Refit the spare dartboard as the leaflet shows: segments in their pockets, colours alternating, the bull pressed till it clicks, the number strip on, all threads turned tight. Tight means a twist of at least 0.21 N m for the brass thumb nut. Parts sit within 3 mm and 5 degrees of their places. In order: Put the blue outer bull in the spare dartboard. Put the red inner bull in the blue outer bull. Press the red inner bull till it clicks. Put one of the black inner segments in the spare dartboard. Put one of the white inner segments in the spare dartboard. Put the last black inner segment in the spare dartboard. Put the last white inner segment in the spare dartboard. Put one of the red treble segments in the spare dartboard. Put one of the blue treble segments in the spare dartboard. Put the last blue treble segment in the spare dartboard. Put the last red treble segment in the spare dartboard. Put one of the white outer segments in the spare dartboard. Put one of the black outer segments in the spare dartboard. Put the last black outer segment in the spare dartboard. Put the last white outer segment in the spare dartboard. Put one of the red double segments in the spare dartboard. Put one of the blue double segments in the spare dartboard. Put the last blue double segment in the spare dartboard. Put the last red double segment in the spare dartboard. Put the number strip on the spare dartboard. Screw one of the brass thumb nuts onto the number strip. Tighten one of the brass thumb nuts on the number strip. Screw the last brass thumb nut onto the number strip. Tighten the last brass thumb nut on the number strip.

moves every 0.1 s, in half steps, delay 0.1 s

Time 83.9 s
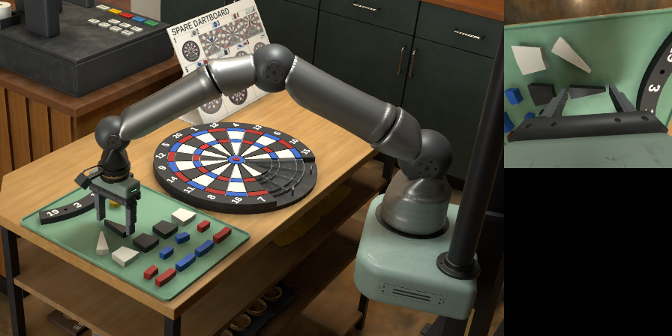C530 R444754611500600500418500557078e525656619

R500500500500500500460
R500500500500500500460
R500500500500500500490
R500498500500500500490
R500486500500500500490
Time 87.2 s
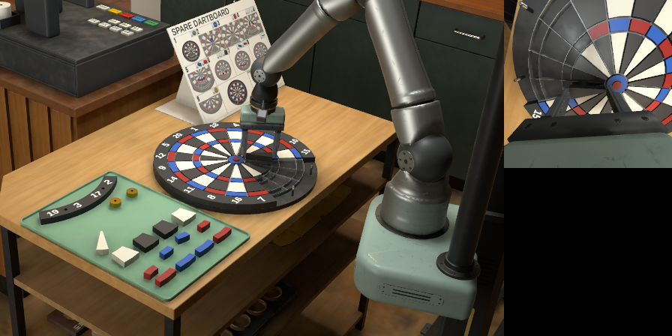C530 R525747689500600500400500498068e578622659

R498508499
R498514499
R500514500
R502510501
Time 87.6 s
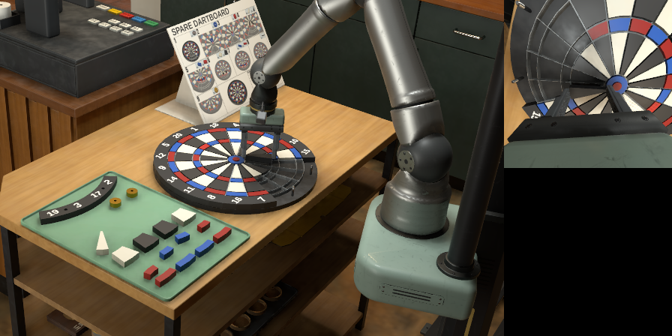C530 R525748689500600500400500498068e577622659

R500508500
R500508500
hold
hold
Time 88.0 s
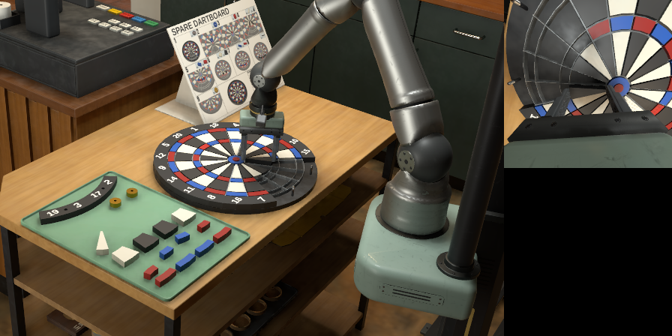C530 R525750689500600500400500498068e576623660

hold
R500500500500498500510
R500500500500498500506
hold
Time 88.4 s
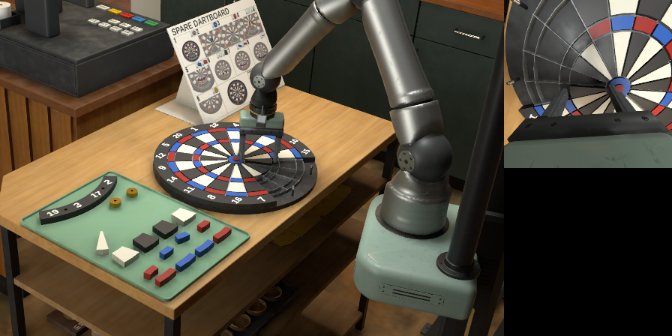C530 R525751689500600500400500497078e576623660

hold
R498492499
R496478498
R488468486500506500504
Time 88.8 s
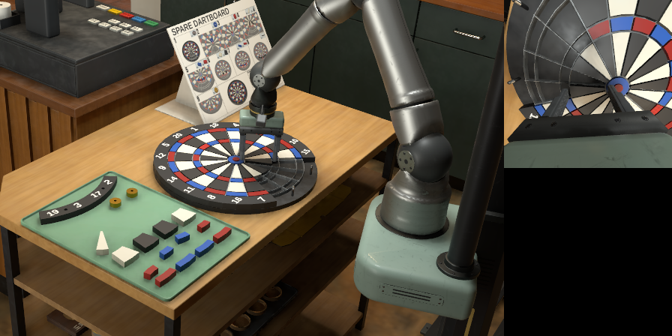C530 R525749689500600500400500497074e577623660

R472466469500514500500
R451472447500520500500
R436486431500526500500
R428496424500532500500
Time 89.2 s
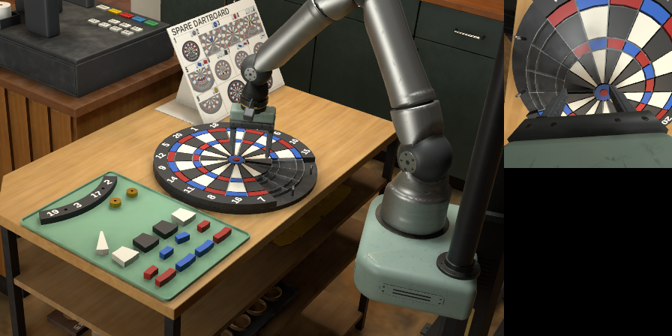C530 R517743681500600500400500509078e576620654

R426500419500534500500
R427500417500532500500
R426500419500532500500
R425500420500532500500
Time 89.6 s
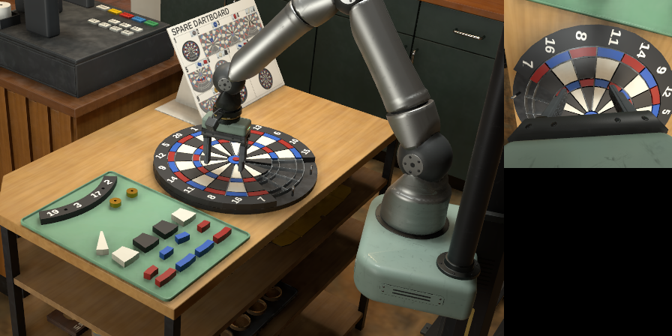C530 R501743663500600500406500534078e565621646

R426500419500532500500
R426500419500532500500
R425500420500532500500
R427502421500532500500
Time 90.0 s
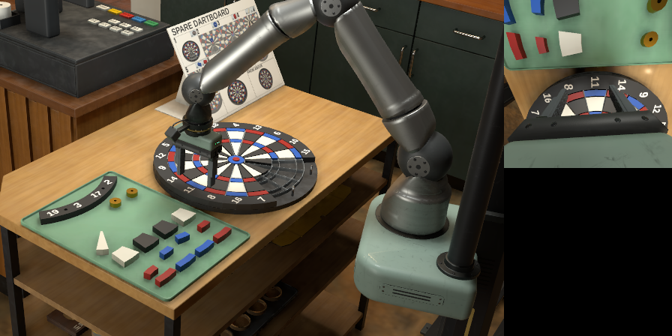C530 R484743645500600500417500556078e554625637

R428502419500532500500
R426500419500532500500
R425500420499532502500
R425500420501532503500
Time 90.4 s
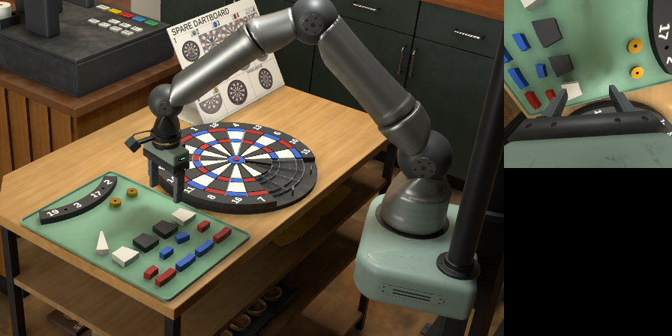C530 R468743627501600500433501575078e543632627

R426500419502532501500
R426500419500532500500
R425502420499532502500
R432506425499532502500
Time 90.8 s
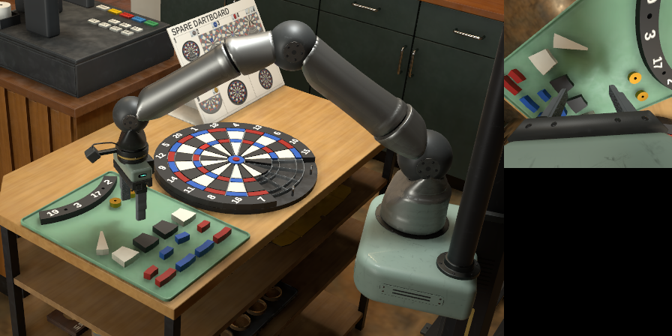C530 R451743609501600500454500589078e533642616

R441514434500532500500
R455524453500530500500
R469534470499524502500
R484532482499516502500
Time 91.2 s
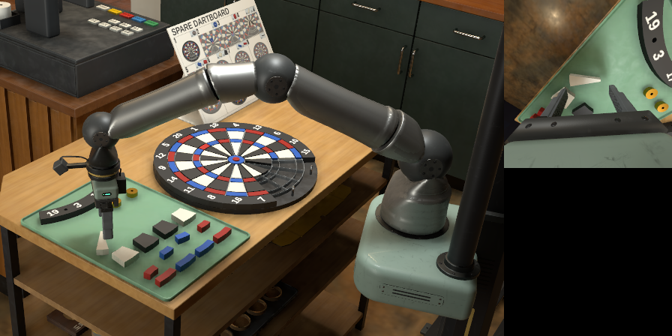C530 R440747597501600500476500597078e525657607

R494524493
R498516499
hold
hold
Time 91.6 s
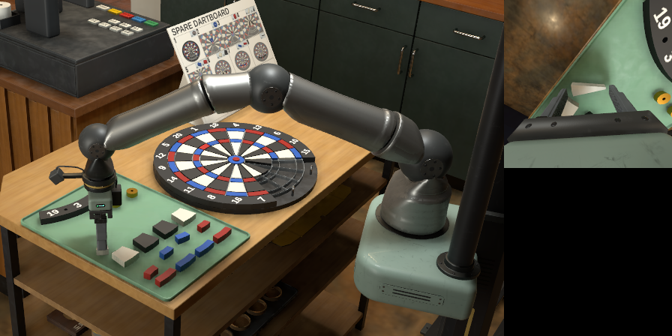C530 R438751595500600500481500598078e522662605

hold
hold
R502506501
R501512503
R501514503
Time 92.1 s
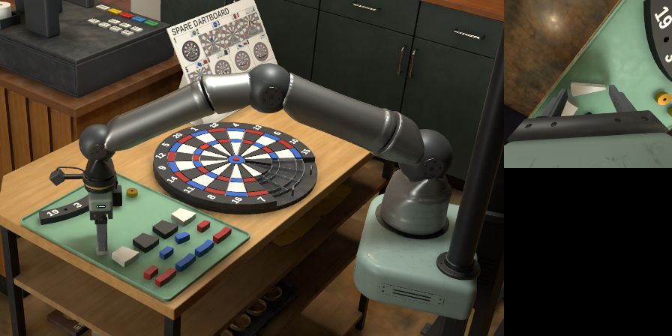C530 R438752595500600500481500598078e522662605

R500512500
hold
R500504500
R500502500500500500460
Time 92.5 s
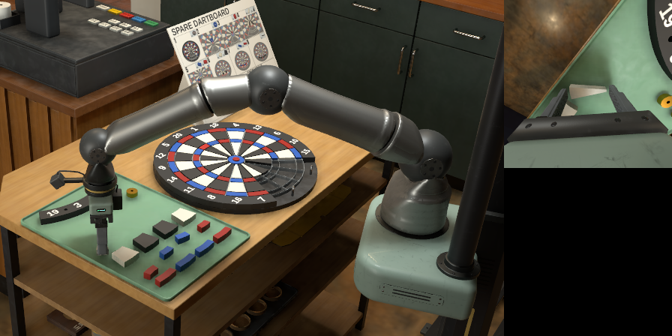C530 R438754595500600500481500598078e522663605

R500502500500502500460
R500500500500502500460
R500500500500500500490
R500498500500498500490
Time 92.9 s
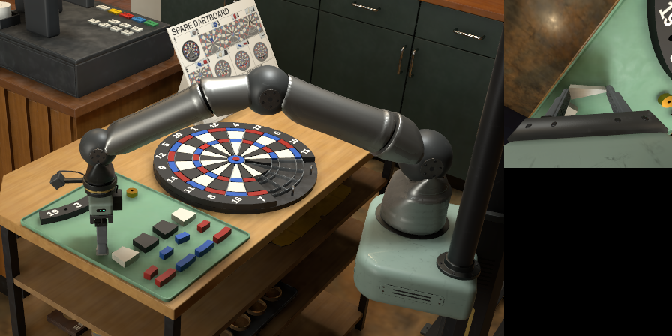C530 R438755596500600500481500598068e522663605

R500484500500500500490
R503470503500500500500
R512454512500494500500
R526448526500486500500
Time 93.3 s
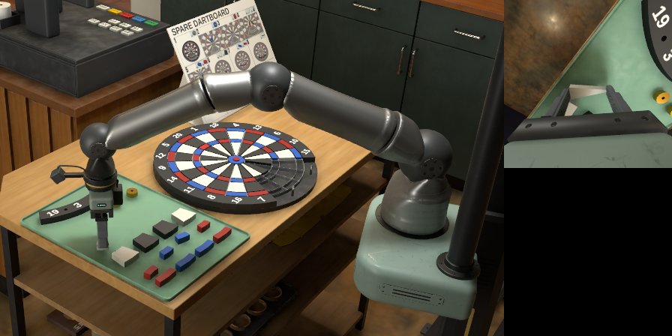C530 R439750596500600500480500598068e523661606

R546456550500480500500
R564472569500478500500
R574486577501476498500
R576494578501474498500
